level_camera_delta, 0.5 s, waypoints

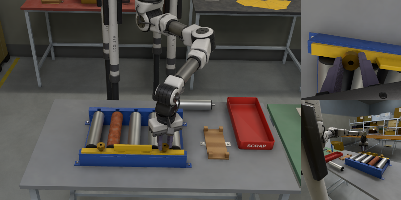R 64 889 1016, 0 100 0, -93 0 -36, 27. Base. Camera 989, 1 56 83, 100 -1 0

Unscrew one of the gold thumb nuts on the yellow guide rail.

R501500500500368500473 B500500500
